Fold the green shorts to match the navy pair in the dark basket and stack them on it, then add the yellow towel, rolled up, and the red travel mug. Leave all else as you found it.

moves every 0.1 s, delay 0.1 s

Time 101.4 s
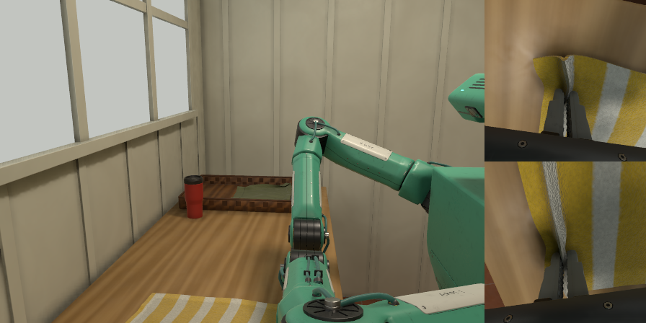C512 R535647464500600500401500516006e552545543 L527647423500600500401500516004e521568333

hold
hold
R501502501500500500490 L501502500500500500490
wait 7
L501503500
hold
L501502500
hold
R501503501
hold
R501502501
hold
hold
hold
R499493501501501500500 L501494500
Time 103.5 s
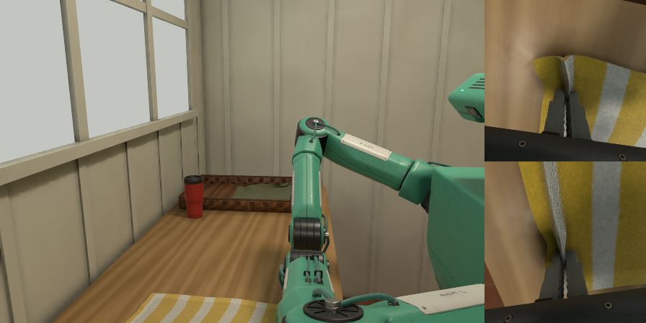C512 R535647464500600499401500516005e552545543 L527647423500600500401500516004e521568333

R498485502502501500500 L502485499
R498479501 L502479499
R500477500 L501477499
R500476500 L500477500
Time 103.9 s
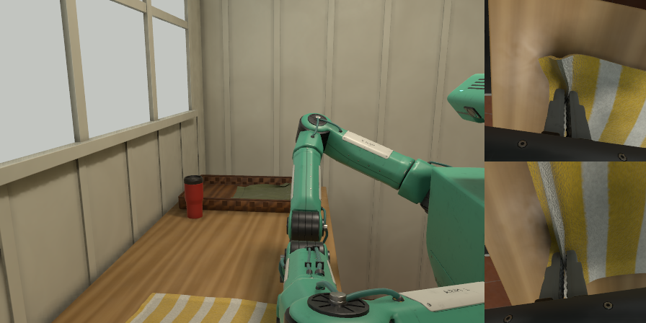C512 R534639464500600501401500516005e554541544 L527639423500600500401500516004e522565332

R500476501 L499476500
R499476501e508488503 L499475500
R499474500 L499475500
R500473500 L499474500e503485502
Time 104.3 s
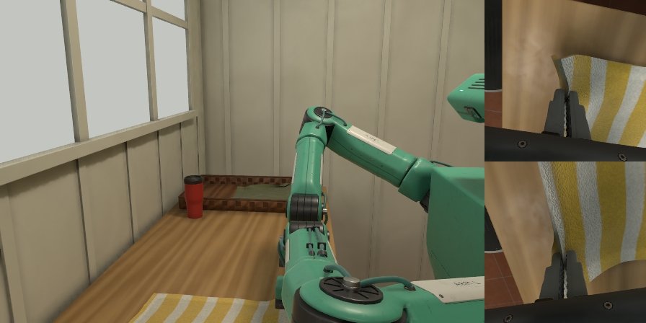C512 R533629464500600501401500516005e558536545 L526629423500600500401500516004e523560331

R500473500 L499473500e504483501
R499473501 L499473501499500501500e503485501
R499473500500500501500 L499473500
R499472500 L498472501500500501500
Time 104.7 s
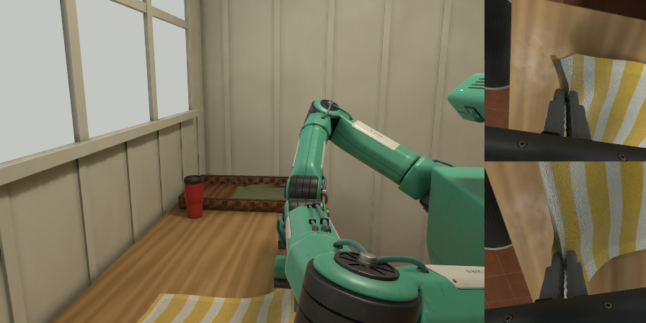C512 R532618464499600501401499516005e562531547 L526618423500600500401500516004e525553330

R498471500500500501500 L498471500500500502500
R498470501500500501500 L498471500
R498470501501500502500e510487500 L498470501500499502500
R498470500e509487499 L497470501
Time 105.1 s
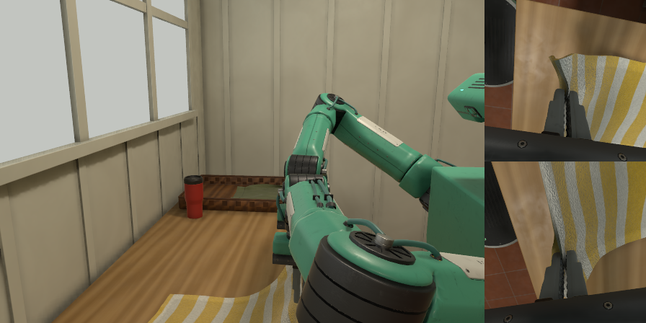C512 R531605465497600501401497516005e566526548 L524605423498600500401498516004e527548330

R498469500500500501500e509489499 L497470500500500502500
R498470500500500501500 L498470500e506484501
R498470500500500502500 L498470501500500502500
R499469501 L499469501
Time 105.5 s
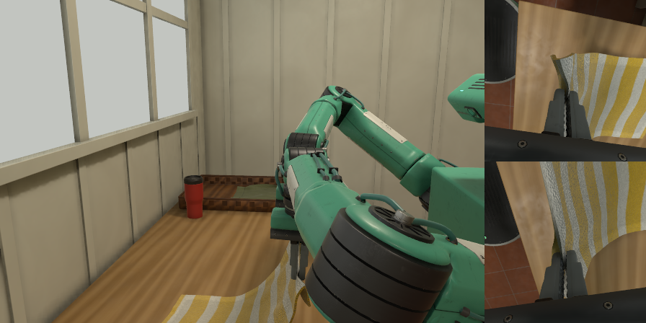C512 R530593465496600501401495516005e570521547 L523593423495600500401495516004e529541330

R499470501500500502500 L499470501500500502500
R499469500 L499470500
R500470500501500501500 L500470500500500502500
R501470500501500502500e508489496 L501470500e506486502
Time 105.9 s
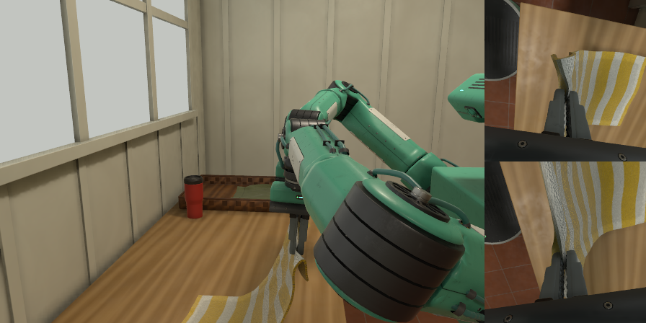C512 R529580465494600502402494516005e573518547 L522580424494600501402493516004e531536331

R502470500e509488497 L501471500500500502500
R502470500500500502500e508490497 L501470500500500503500
R501471500500500503500 L501471501
R501472500 L501472501500500502500
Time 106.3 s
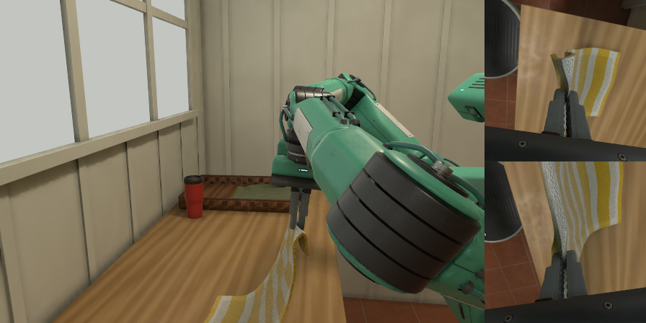C512 R529567465491600502402491516005e577513546 L522567424491600501402491516004e534530332

R501472500500500502500 L501472500500500502500
R501472499501500502500 L501472500501500503500
R501473499501500503500 L501473500
R502474499e507491495 L501473500500500503500e507488504
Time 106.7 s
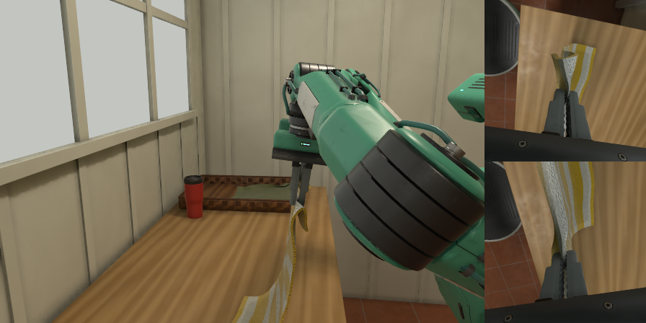C512 R529556464488599503402488516005e580510544 L522556424488599502402488516004e536526333

R502474500500500502500e507491495 L501475500e507487505
R501474501500500502500e506492495 L501475501500500502500e507488505
R501476500500500502500 L501476500500499502500e510485503
R501477500500500502500 L501476500500500503500e514482502
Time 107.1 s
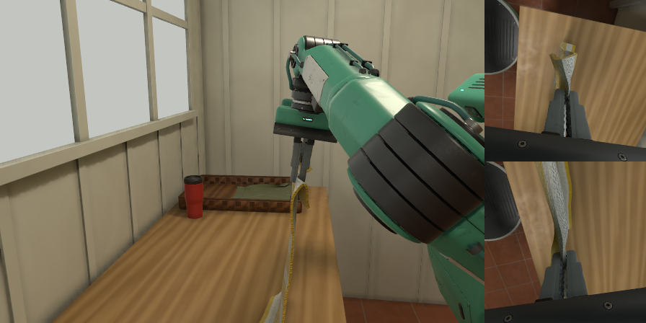C512 R529545465486599503402485516005e583506542 L522546424486599502402486516004e540520335

R502477500501500502500 L501476500501500503500e512484503
R502477500501500502500 L501477500e508489504
R501480499500500502500 L501480500500500502500e509489504
R500488500 L501488500e507491503
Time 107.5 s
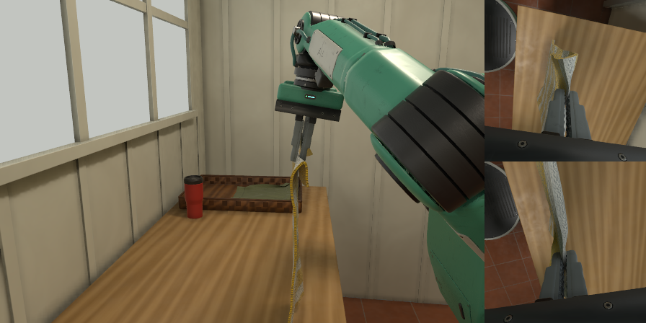C512 R529536464483599503403483516005e585503540 L522536424483599502403483516004e545514336

R501495501500500501500
L501499500
hold
hold
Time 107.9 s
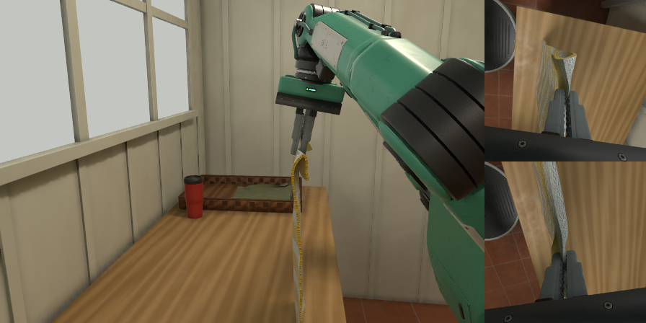C512 R529535465483598503403483516005e585503540 L522535424483598502403483516004e546513336

hold
R502499500
L502500500
hold
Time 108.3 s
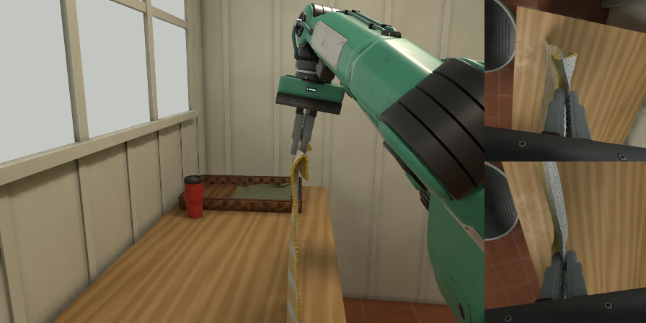C512 R529535465483598503403483516005e585503540 L522535424483598502403483516004e546513336

R502500500
L501499500
hold
hold
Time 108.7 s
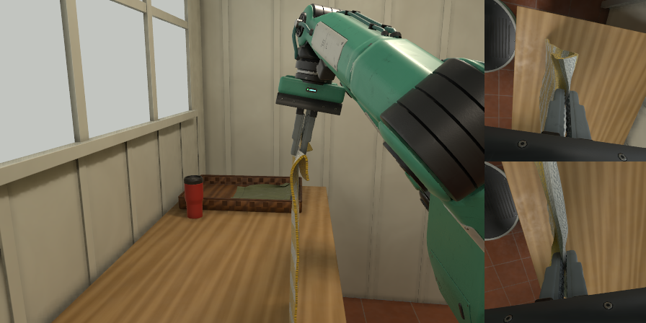C512 R529535465483598503403483516005e585503540 L522535424483598502403483516004e546513336

hold
hold
hold
hold
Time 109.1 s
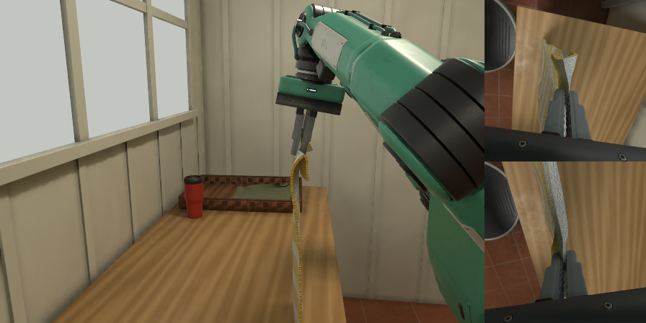C512 R529535465483598503403483516005e585503540 L522535424483598502403483516004e546513336

hold
hold
hold
hold
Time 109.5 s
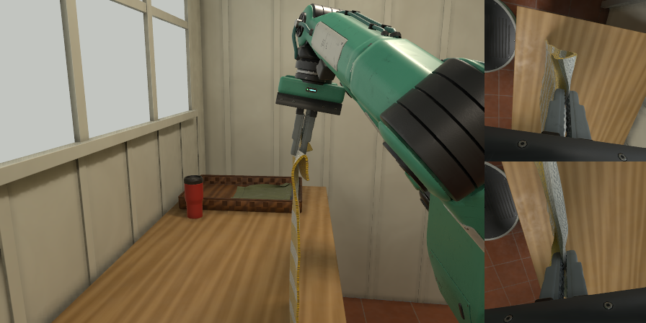C512 R529535465483598503403483516005e585503540 L522535424483598502403483516004e546513336

hold
hold
hold
hold
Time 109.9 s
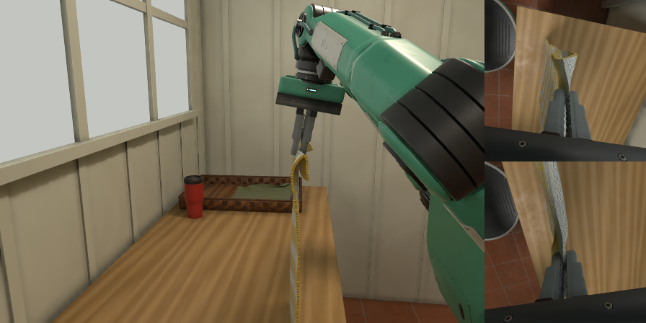C512 R529535464483598503403483516005e585503540 L522535424483598502403483516004e546513336

hold
hold
hold
hold
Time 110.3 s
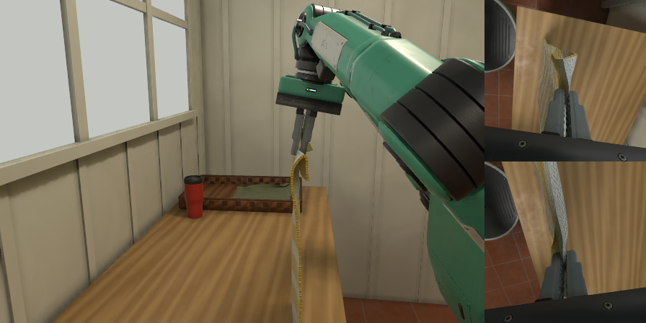C512 R529535464483598503403483516005e585503540 L522535424483598502403483516004e546513336

hold
B500496500
B501488500
B502479500
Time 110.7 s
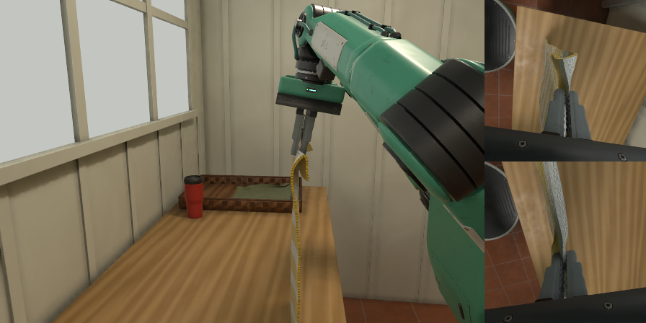C512 R530535465483598504403483516005e586503542 L523535425483598503403483516004e546513338

B502471500
R501499504 B502464500
B503457500
B503450499
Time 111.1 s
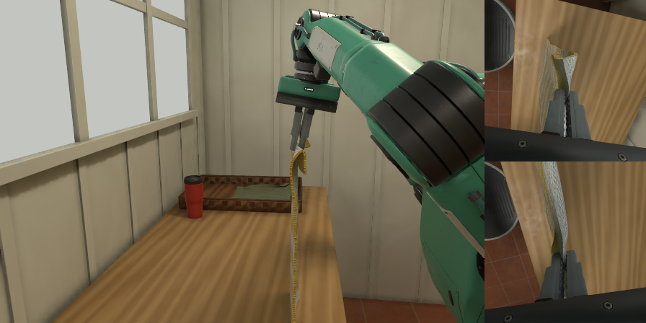C512 R531535481483598503403483516005e587503557 L524535440483598502403483516004e547513353

B504444499
B504440500
B505435500
B505432500
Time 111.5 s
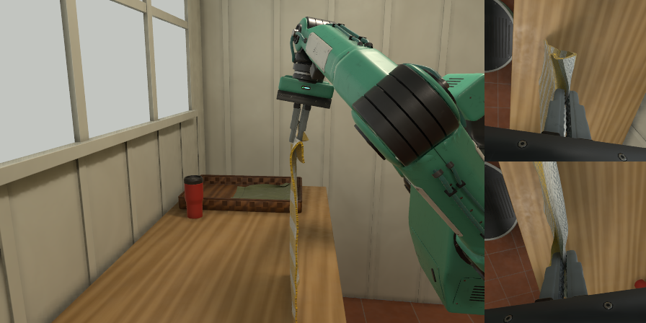C512 R533535506483598503403483516005e590503582 L526535466483598502403483516004e550513378

B505429499
B504428499
B505428500
B505428500
